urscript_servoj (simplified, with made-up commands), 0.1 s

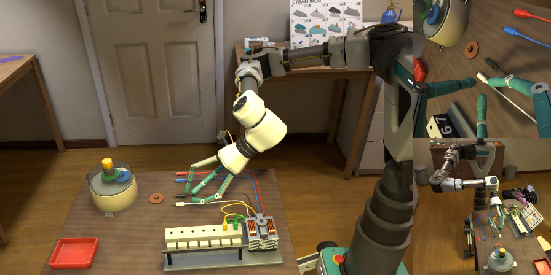R joints 80 22 -85 110 -148 88 82, 610 62 46, 70 6 -71, -71 -6 -71, 22, tips 0 -17 199, 15 9 200, -15 9 200. Torso joints 288. Camera 506 773 719, 6 -83 -56, -100 -5 -4
servoj([1.3936, 0.3758, -1.4840, 1.9244, -2.5850, 1.5315, 1.4234])
rq_move(223)
set_thumb([0.000, -0.017, 0.199])
set_index([0.015, 0.009, 0.200])
set_middle([-0.015, 0.009, 0.200])
set_torso([0.288])

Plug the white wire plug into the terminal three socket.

servoj([1.3858, 0.3765, -1.4907, 1.9173, -2.5961, 1.5194, 1.4211])
rq_move(222)
